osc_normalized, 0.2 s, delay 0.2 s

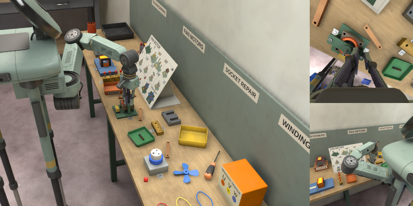R 529 25 92, 0 0 -100, 55 -83 0, 14. Base. Camera 186 -1276 1037, 28 76 -58, 95 -32 3

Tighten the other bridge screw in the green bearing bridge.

[-0.020, 0.005, 0.000, -0.002, -0.003, 0.693, 0.78, 0.000, 0.000, 0.000]
